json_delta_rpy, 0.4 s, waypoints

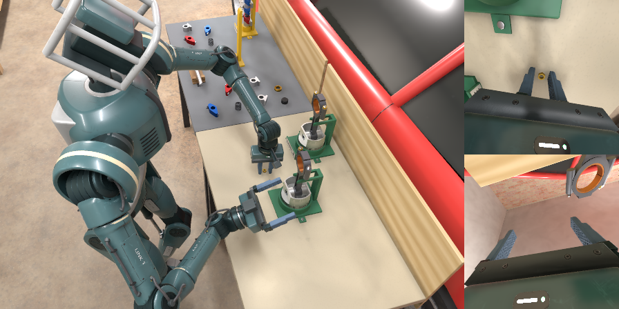R 486 -70 236, 88 30 37, -33 94 2, 110. L 438 204 12, 0 0 -100, -98 -18 0, 27. Base. Camera 392 -715 1170, -5 65 -76, 100 9 0

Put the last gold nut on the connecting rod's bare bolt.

{"right": {"position": {"x": 0.4, "y": -0.3, "z": -0.4}, "rotation": {"roll": 0.0, "pitch": -0.1, "yaw": 0.0}}, "left": {"position": {"x": -0.4, "y": -1.3, "z": -2.4}, "rotation": {"roll": 0.0, "pitch": 0.1, "yaw": -0.1}, "grip": 0.00}, "base": {"forward": 0.2, "left": 0.1, "turn_left": 0.0}}
